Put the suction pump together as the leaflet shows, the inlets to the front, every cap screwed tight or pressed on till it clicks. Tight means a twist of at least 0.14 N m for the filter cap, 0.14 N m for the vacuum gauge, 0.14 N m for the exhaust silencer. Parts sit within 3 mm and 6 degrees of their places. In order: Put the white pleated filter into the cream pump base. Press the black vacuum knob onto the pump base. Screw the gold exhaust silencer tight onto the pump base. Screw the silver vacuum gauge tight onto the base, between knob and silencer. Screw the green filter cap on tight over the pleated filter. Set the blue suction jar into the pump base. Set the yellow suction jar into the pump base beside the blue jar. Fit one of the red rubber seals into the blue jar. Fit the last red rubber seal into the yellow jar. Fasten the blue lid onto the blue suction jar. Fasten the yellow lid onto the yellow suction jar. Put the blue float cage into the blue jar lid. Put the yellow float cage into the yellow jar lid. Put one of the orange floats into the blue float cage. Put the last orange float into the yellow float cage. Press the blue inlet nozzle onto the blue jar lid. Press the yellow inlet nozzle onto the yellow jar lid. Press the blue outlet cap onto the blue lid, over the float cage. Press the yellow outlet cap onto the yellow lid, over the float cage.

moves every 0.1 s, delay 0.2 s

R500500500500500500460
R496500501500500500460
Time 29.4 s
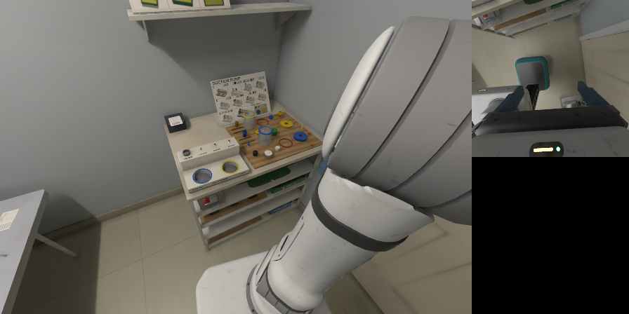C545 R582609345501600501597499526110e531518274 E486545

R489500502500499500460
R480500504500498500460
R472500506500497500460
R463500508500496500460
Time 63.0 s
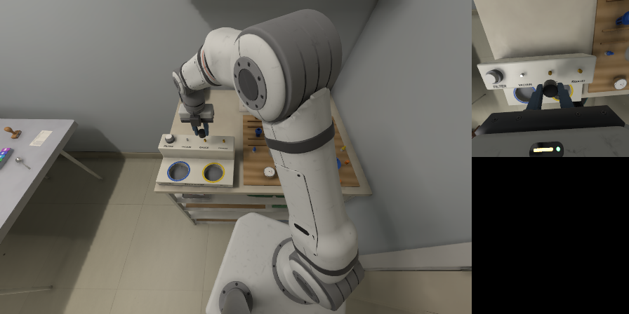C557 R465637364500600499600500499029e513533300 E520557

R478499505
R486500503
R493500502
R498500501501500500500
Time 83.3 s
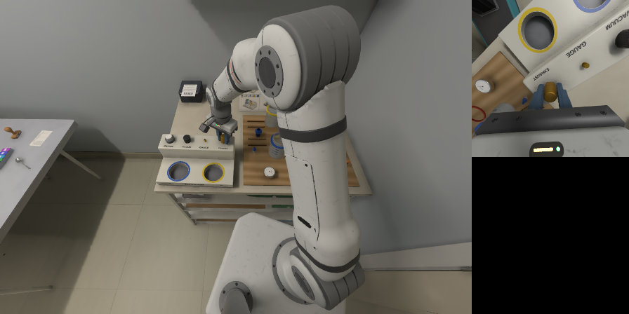C557 R488651366500600500422500562024e521533304 E520557

R500500500500554499500
R500500500500554499500
R500500500500554499500
R500500500500554500500
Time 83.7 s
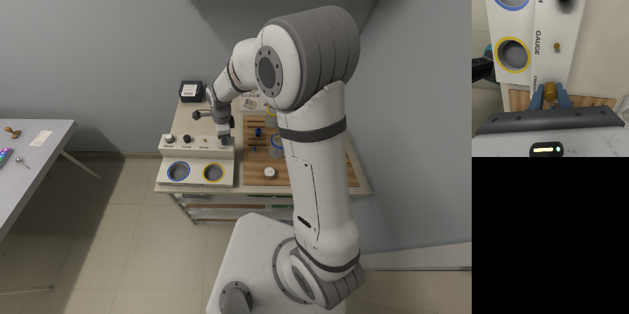C557 R488651366500600500492500600024e521533304 E520557

R500500500500554500500
R500500500500554499500
R500500500501555499500
R500500500501555499500
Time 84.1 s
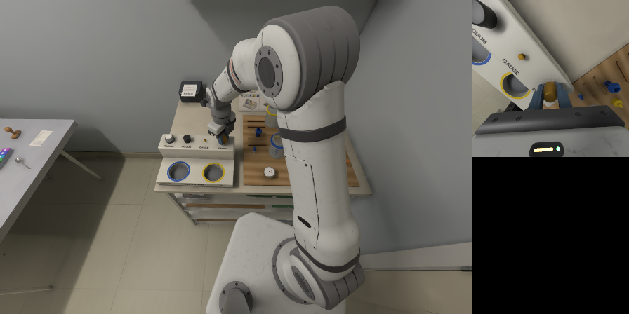C557 R488651366500600500567500574024e521533304 E520557

R500500500501554500500
R500500500500554499500
R500500500500554499500
R500500500501554499500
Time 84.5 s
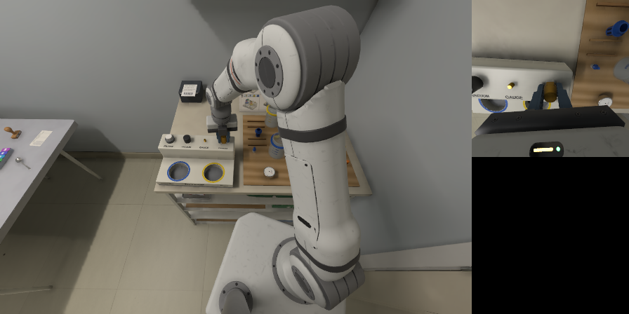C557 R487651366500600500600500501024e521533304 E520557

R500500500501554499500
R500500500500554499500
R500500500500554500500
R500500500500554500500
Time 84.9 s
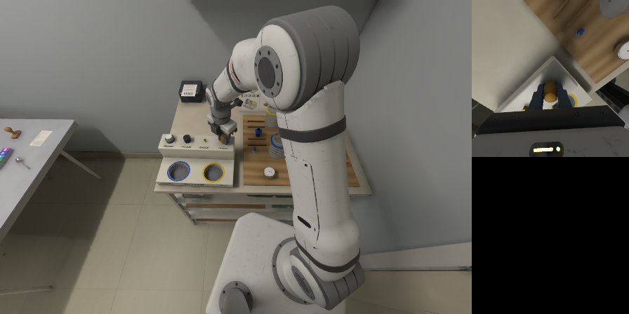C557 R487652366500600500561500421024e521533304 E520557

R500500500500554499500
R500500500500554499500
R500500500500554499500
R500500500500550500500
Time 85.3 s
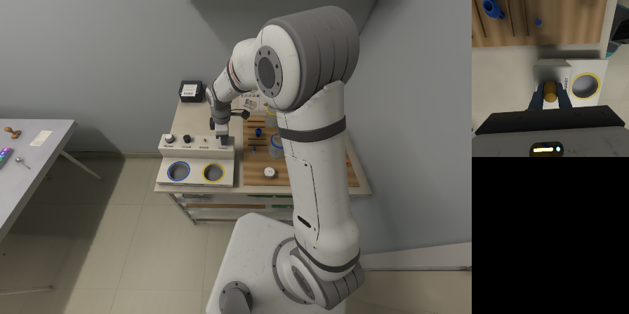C557 R487652366500600500495500400024e521533304 E520557

R500500500501544500500
R500500500501528499500
R500500500500511500500
hold
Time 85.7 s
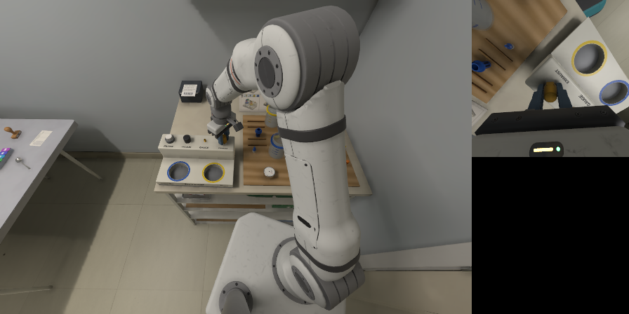C557 R487652366500600500432500427024e521533304 E520557

hold
R500500500500500500514
R500500500500500500511
hold
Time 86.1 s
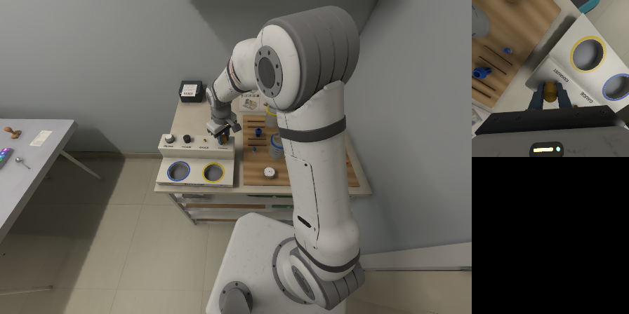C557 R487652366500600500428500430024e521533304 E520557

hold
R500500500500491500500
R500500500500471500500
R500500500500454500500
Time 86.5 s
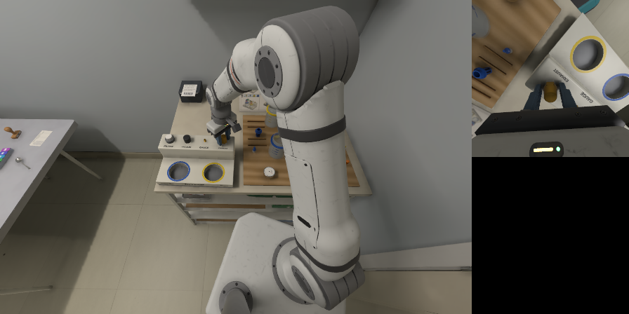C557 R487652366500600500432500427035e521533304 E520557

R500499500500448500500
R500499500500447500500
R500500500500447501500
R500500499499447501500
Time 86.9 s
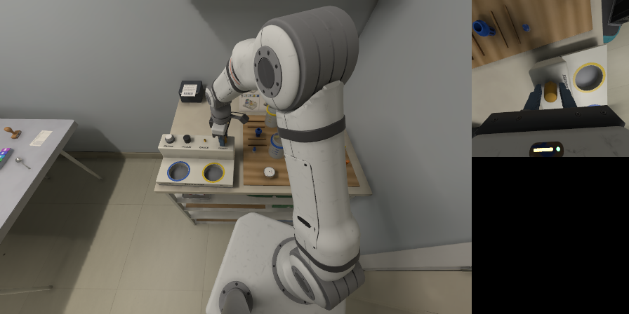C557 R487652366500600500499500400035e521533304 E520557

R500500499499447500500
R500500500500447500500
R500500500500447500500
R500500500500447500500
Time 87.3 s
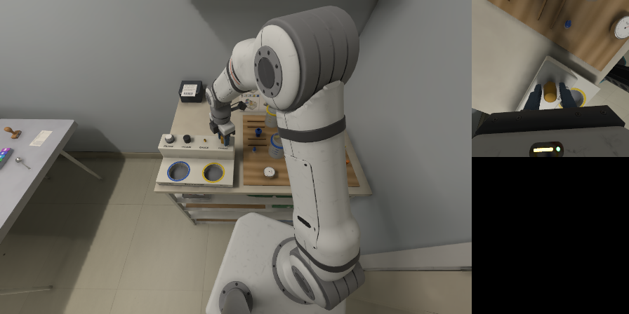C557 R487652366500600500564500423035e521533304 E520557

R500500500499447500500
R500500500499447500500
R500499500500447501500
R500499500500446501500
